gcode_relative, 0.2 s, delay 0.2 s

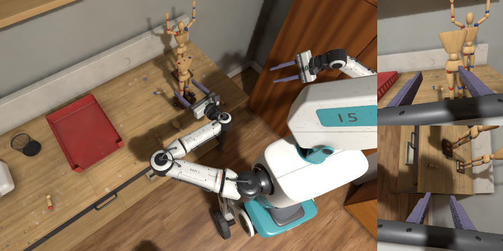R 476 -157 226, 50 50 -71, 79 7 61, 50. L 559 274 214, 94 30 -15, 31 -95 2, 94. Base. Camera -29 505 1040, 43 -19 -88, -36 -93 2

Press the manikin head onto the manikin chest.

T2 G91 G1 X-22.6 Y15.1 Z-31.1 A-4.1 B11.5 C1.1 S63.2
